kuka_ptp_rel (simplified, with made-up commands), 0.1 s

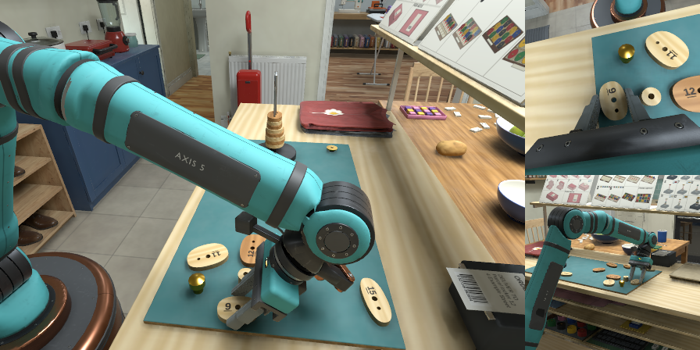R joints 20 24 87 -8 105 -13, 696 -261 26, -60 7 -80, 11 99 0, 45. Camera 717 -580 461, 5 85 -52, 100 -5 0

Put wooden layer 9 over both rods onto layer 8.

PTP_REL {A1 -0.32, A2 -0.41, A3 -0.78, A4 0.14, A5 1.21, A6 0.13}
GRIP(33.5)
